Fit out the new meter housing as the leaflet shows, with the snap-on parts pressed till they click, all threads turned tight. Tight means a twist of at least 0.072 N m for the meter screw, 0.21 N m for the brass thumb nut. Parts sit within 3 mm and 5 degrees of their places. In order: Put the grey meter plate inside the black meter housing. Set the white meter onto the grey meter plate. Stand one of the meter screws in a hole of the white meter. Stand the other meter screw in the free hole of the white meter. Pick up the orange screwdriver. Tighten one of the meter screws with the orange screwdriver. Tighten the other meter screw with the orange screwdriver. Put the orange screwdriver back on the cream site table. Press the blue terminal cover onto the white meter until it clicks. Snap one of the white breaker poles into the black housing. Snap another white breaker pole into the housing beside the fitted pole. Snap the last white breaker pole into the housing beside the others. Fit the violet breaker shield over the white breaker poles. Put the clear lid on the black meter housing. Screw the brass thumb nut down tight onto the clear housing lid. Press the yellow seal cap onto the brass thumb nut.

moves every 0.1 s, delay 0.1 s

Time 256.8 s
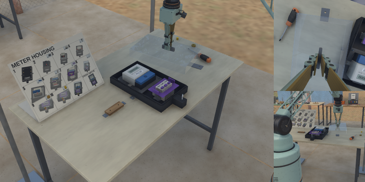C539 R549705614500600500447500415011e603558529

R493459483500502500500
R489462476500502500500
R483468464500503500500
R478475452499504500500
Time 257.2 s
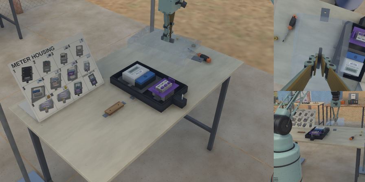C539 R546691606500600501445501417011e604550522

R475487444499504500500
R474496440499504500500
R473503439498505500500
R473505439498505500500
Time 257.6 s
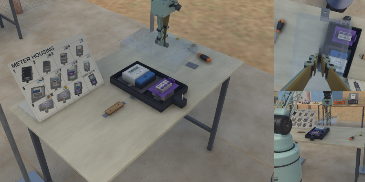C539 R534687579500600502438501422011e598537504

R473508441498505500500
R475511445498504500500
R481519459498503500500
R489525475
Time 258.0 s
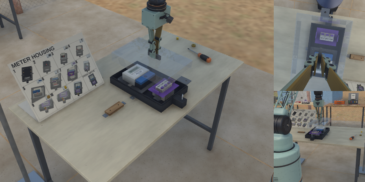C539 R524692557501600502433502426011e591534493

R495528489
R498523496
R500513500
hold
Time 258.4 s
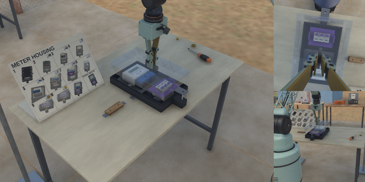C539 R522702554500600500433500426011e587538495

hold
hold
R499504500
R499509500
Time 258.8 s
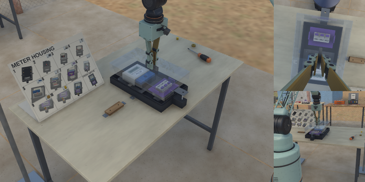C539 R522703554500600500433500426011e587539495

R499513500
R500512500
R500511500
R501511500
